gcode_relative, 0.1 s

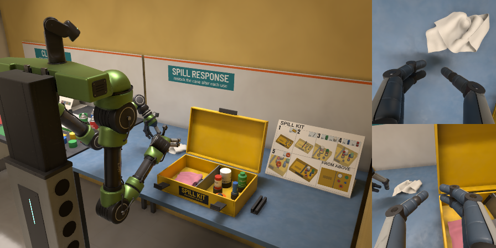R 542 -156 1016, 94 0 -35, 0 -100 0, 22, tips 0 -20 145, 12 19 146, -12 19 146. L 686 94 924, 20 0 -98, -4 -100 -1, 28, tips 0 22 144, 12 -23 146, -12 -23 146. Base. Camera -726 -1048 1736, 78 50 -38, 54 -84 -1

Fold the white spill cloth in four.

T1 G91 G1 X0.0 Y0.0 Z0.0 A0.0 B0.0 C0.0 S21.4
T2 G91 G1 X4.3 Y-0.1 Z-7.3 A0.2 B1.4 C0.0 S31.7
T2 M100 (index) 0.0 -0.1 -1.1
